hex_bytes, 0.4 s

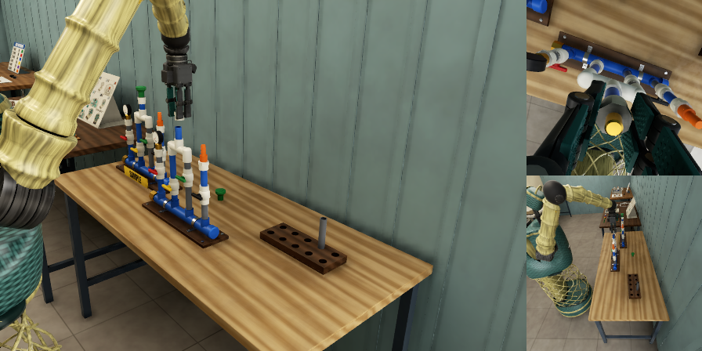R -254 336 1394, 1 100 0, 70 0 -72, 29. Base. Camera 720, 1 36 93, 100 -3 0

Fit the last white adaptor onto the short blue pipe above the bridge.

7D37FE862800800800D1F800800800
